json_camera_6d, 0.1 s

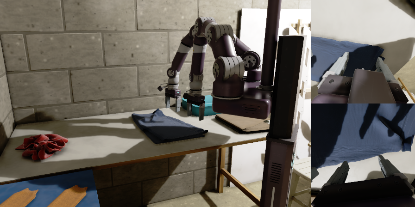R 106 27 1612, 0 96 27, -58 -22 79, 88. L 223 70 1456, 2 96 27, 57 21 -80, 84. Base. Camera 1342, -2 -96 -27
{"right": {"position": [0.106, 0.027, 1.612], "rotation": [-0.816, 0.157, -0.556, -0.577, -0.215, 0.788], "gripper": 0.088}, "left": {"position": [0.223, 0.070, 1.456], "rotation": [0.822, -0.166, 0.545, 0.569, 0.208, -0.795], "gripper": 0.084}, "base": [0.000, 0.000, 0.000]}

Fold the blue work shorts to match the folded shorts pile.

{"right": {"position": [0.089, 0.023, 1.627], "rotation": [-0.835, 0.098, -0.541, -0.548, -0.225, 0.806], "gripper": 0.069}, "left": {"position": [0.231, 0.074, 1.449], "rotation": [0.832, -0.162, 0.531, 0.555, 0.210, -0.805], "gripper": 0.069}, "base": [0.000, 0.000, 0.000]}
